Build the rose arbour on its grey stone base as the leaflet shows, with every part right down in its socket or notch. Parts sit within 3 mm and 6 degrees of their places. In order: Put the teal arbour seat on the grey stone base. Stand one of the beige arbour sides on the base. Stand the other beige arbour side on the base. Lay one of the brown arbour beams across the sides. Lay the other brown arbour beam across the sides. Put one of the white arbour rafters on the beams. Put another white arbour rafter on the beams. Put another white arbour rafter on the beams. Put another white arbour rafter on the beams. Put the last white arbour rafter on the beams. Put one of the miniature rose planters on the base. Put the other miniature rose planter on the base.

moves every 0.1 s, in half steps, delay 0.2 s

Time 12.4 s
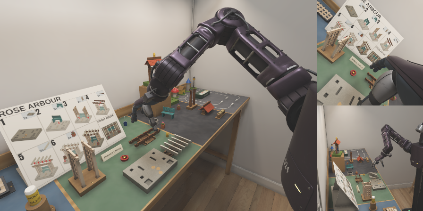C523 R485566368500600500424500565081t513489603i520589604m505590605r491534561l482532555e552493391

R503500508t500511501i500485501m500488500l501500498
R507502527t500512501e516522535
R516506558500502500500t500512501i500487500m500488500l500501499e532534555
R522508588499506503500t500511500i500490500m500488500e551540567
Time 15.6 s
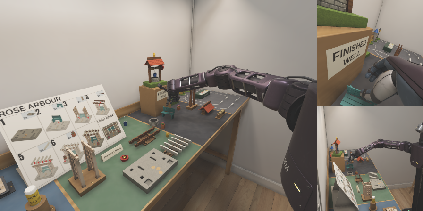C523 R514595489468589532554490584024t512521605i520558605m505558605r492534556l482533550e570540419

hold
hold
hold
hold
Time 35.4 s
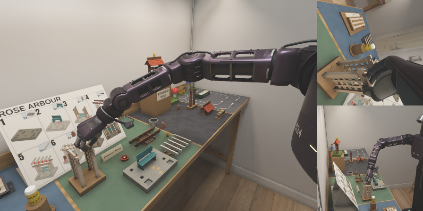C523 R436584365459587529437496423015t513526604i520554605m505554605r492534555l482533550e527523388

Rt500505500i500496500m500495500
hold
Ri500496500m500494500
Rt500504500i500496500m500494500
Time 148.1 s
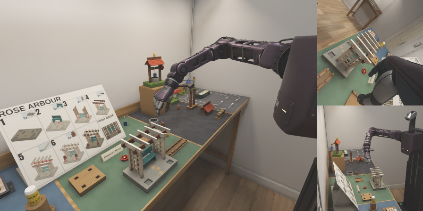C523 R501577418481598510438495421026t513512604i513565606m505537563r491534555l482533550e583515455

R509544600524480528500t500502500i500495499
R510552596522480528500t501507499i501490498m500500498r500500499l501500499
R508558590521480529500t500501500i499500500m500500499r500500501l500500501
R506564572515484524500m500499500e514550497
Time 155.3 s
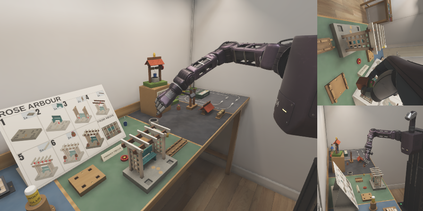C523 R497577415450582528452500412007t513526604i513553605m505538553r492534548l483532545e582517455

R485456383500506500500
R490468379500506500500
R497480376498506501500e415506449
R507496375498506501500e412510442
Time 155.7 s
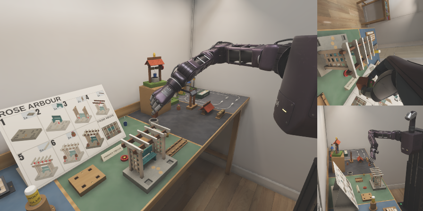C523 R493567394451582530448500414007t513526604i513553605m505538553r492534548l483532545e567518449

R516510376499506503500
R524526381501506502500
R528538386500506500500e423532419
R528554393500506500500
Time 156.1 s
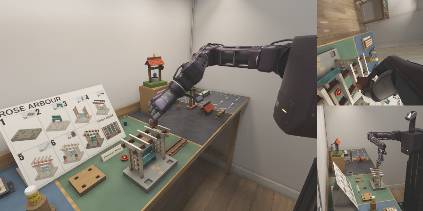C523 R495567371452582531445499417007t513526604i513553605m505538553r492534548l483532545e551522436

R523566401500506500500
R509578423498506501500
R492586448500506500500
R471592483500506500500e497560467
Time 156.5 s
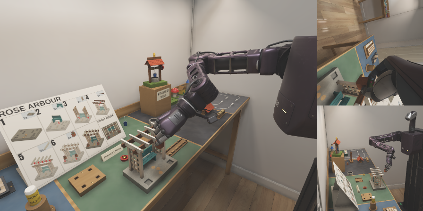C523 R499578351453582533441499419007t513526604i513553605m505538553r492534548l483532545e540532421

R454594508500506500500
R450584526
R457572530
R472556522
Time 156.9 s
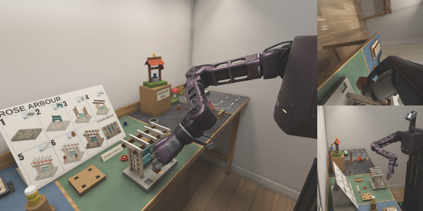C523 R493595349455582535438499422007t513526604i513553605m505538553r492534548l483532545e540543416

R485542512
R495524504500502500500
hold
hold
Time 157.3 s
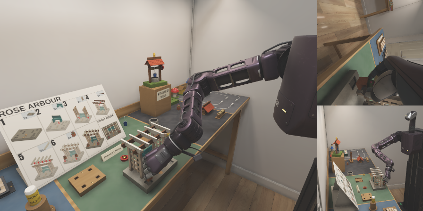C523 R488606353455582535438499422007t513526604i513553605m505538553r492534548l483532545e542548416

R501498497
hold
R501500497
R502504499
R502508499498500501500
R500510500
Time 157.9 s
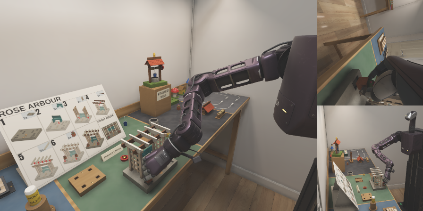C523 R488606353455582535437499422007t513526604i513553605m505538553r492534548l483532545e543548416

R499510498
R501510497
R501512497
R501512497
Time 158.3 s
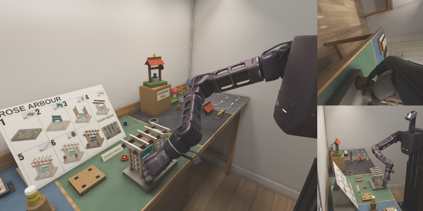C523 R488608353455582534437498422007t513526604i513553605m505538553r492534548l483532545e543549416

hold
R501504497
hold
hold
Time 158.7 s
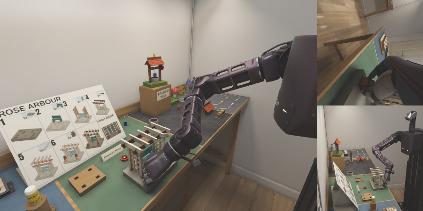C523 R488610353455582534437498422007t512526604i513553605m505538553r492534548l483532545e544550415

R499500498
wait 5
R502500499t501510497i501490497
Rt500501500i500499500
Rt500498500i500502500
Rt500496500i500504500
Rt500493500i500506500m500500502r500500501l500500501
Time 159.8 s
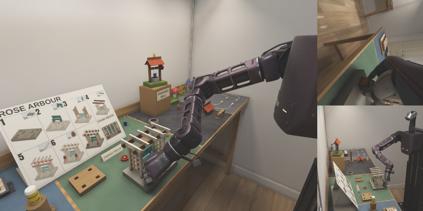C523 R488610353455582534437498422008t512526604i513555605m505538553r492534548l483532545e544550416

Rt500493500i500506500m500499505r500498502l500500503
Rt500495500i500503500m500500505r500499505l500500502
Rm500500505r500500503
Rm500500505r500500503l500500501
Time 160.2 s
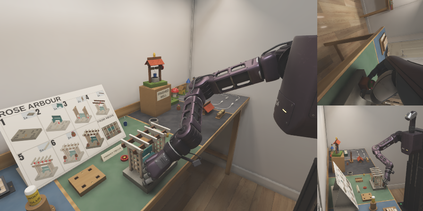C523 R488610353455582534437498422017t512519604i513561605m505537556r492533550l482532547e544550416

Rl500500501
Rr500500502
Rl500500501
Rm500500501
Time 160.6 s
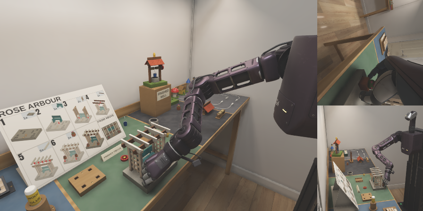C523 R488610353455582534437498422019t512518604i513561605m505537562r492533554l482532549e544550416

Rr500500501l500501501
Rr500500501
R501496497t500498500i500502500
R506482494
R513460489
R521430486
R528404488
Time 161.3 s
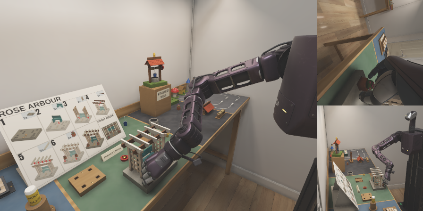C523 R489607352455582534437498422021t512516604i513563605m505537562r492533555l482533550e543549416

R528388501e487430524
R527382516
R521388541
R516398564
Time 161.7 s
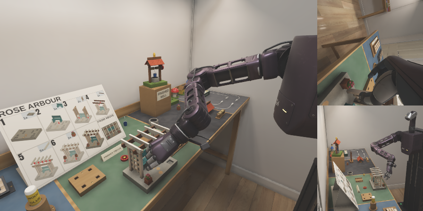C523 R494587352455582534437498422022t512516604i513563605m505537562r492533555l482533550e541538420

R506422589502506499500
R499448606502512499500e559452579
R496474618502522499500e565470573
R496490622500530500500e567482564
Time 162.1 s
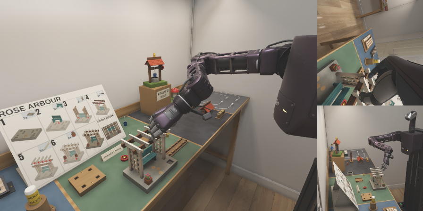C523 R496572368456582536435498424022t512516604i513563605m505537562r492533555l482533550e549526433

R500502621500536500500e563492552
R504510621500538500500
R512514619502540499500
R518516619502542499500
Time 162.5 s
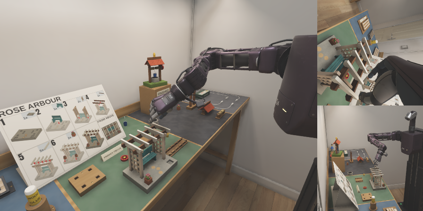C523 R496571392465582544420498440022t512516604i513563605m505537562r492533555l482533550e561524445

R526518618502544499500
R532518616502542499500e566504532
R539518613502544499500e565502528
R543518612503544501500e566500526
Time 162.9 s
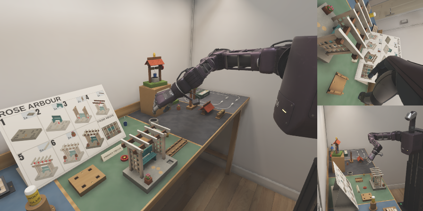C523 R500575415479582553407499464022t512516604i513563605m505537562r492533555l482533550e574526451

R549518610500544500500
R551518609500544500500
R553520609500542500500
R551520609502542499500
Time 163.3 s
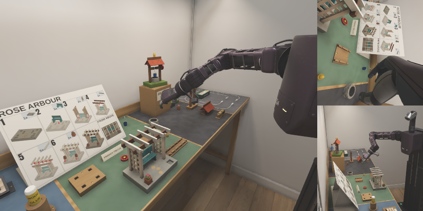C523 R510578437494582556400499492022t512516604i513563605m505537562r492533555l482533550e586526456

R549520612502542499500
R548518613502542499500
R544520614502542499500e535496505
R537520614500540500500e522492503
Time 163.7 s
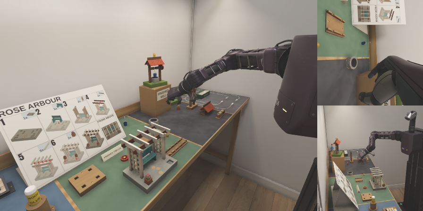C523 R520582458510582556402499520022t512516604i513563605m505537562r492533555l482533550e597527458

R532522616500538500500
R529522619500538500500
R523524621502538499500
R519526621502536499500
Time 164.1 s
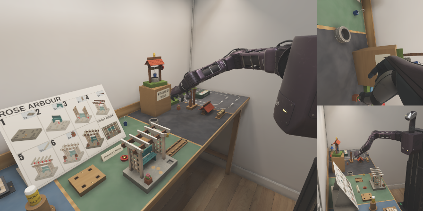C523 R527586481524582551410499544022t512516604i513563605m505537562r492533555l482533550e600526458

R513528618502536499500
R510530615500536500500
R506534602500534500500
R501538582500528500500
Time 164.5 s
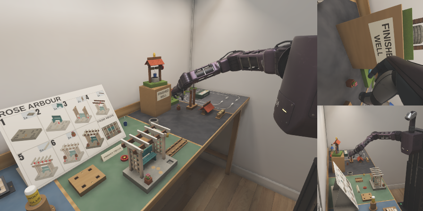C523 R531592504537582544424500565022t512516604i513563605m505537562r492533555l482533550e594529457

R499538553502518499500
R498536524
R499524504
hold
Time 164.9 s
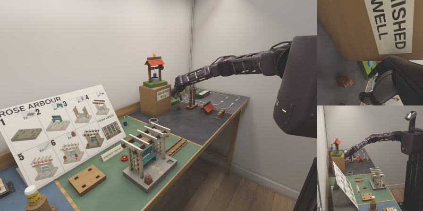C523 R531599516543582538433500575022t512516604i513563605m505537562r492533555l482533550e584535454

hold
R499498496
hold
R499506496500504500500t500503500i500497500
R501520496500512500500t501508499i501492499m500500499r500501499l500500499
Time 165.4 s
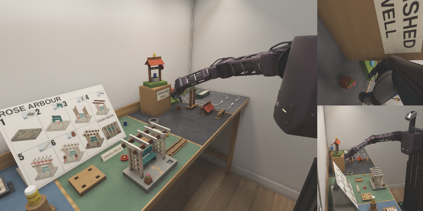C523 R531601516543582539433500574022t512516604i513563605m505537562r492533555l482533550e583536453

R502536495500514500500t500503500i500497500m500499500r499500500l500500501
R503546497500512500500t500500501i500501500
R501546497t500497501m500500501r500500501l500500501
R501542497i500502500
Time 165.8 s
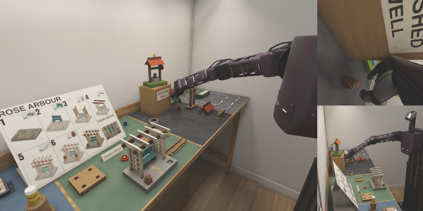C523 R531606516545582536438500579014t513521604i513558605m505536562r492534555l482533550e578540450

R501530497
hold
hold
R501498497
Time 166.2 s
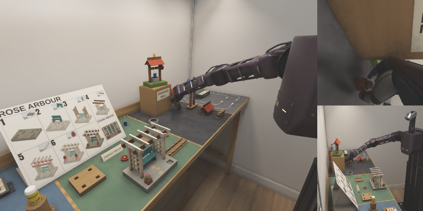C523 R531613516546582535439500580018t513518605i513561605m505537563r492534555l482533550e574545447

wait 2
Rt500506500i500496500
hold
Rt500506500i500496500
Rt500505500i500496500
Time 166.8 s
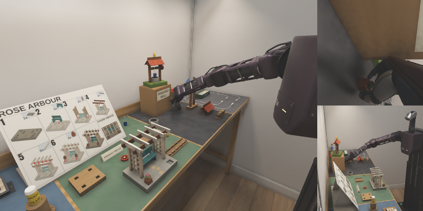C523 R531614516546582535439500580014t513522605i513558605m506537563r492534555l482533550e574545447

Rt500505500i500496500
Rt500505500i500496500
Rt500503499i500498499
Rt501509497i501491498m500500498r500500499l501500499
